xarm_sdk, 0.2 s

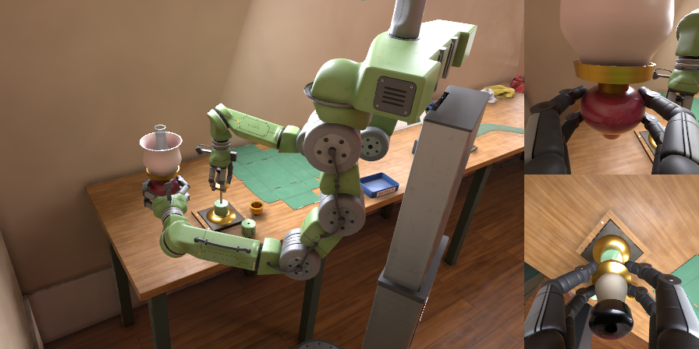R 569 -77 150, 0 0 -100, 32 -95 0, 35, tips 19 -25 145, 18 25 145, -18 25 146, -18 -26 146. L 594 173 263, 78 -63 0, -63 -78 0, 71, tips 19 45 147, 18 -43 146, -18 -41 147, -18 43 147. Base. Camera -195 954 972, 43 -74 -52, -85 -53 5
right.set_servo_cartesian([569.1, -77.3, 149.9, -180.0, 0.0, 18.8])
right.set_gripper_position(234)
right.move_thumb(19.4, -25.4, 145.4)
right.move_index(18.4, 25.4, 145.4)
right.move_middle(-18.4, 25.1, 145.8)
right.move_ring(-18.4, -25.7, 145.6)
left.set_servo_cartesian([593.6, 173.2, 262.8, 44.0, -89.6, 96.9])
left.set_gripper_position(480)
left.move_thumb(19.0, 44.6, 146.8)
left.move_index(18.4, -42.6, 146.5)
left.move_middle(-18.4, -40.6, 146.5)
left.move_ring(-18.4, 43.5, 146.6)
base.move(0.0, 0.0, 0.0)

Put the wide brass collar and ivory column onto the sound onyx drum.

right.set_servo_cartesian([568.8, -77.0, 146.4, -180.0, 0.0, 18.8])
right.set_gripper_position(133)
right.move_thumb(18.5, -3.8, 137.0)
right.move_index(20.4, -5.4, 131.7)
right.move_middle(-16.4, -5.9, 132.8)
right.move_ring(-16.4, 5.4, 132.6)
left.set_servo_cartesian([592.9, 173.1, 264.4, 35.1, -89.6, 105.8])
left.set_gripper_position(382)
left.move_thumb(17.5, 23.5, 143.8)
left.move_index(28.4, -7.6, 138.5)
left.move_middle(-7.4, -7.6, 138.5)
left.move_ring(-7.4, 7.5, 137.6)
base.move(0.1, 0.0, 0.0)
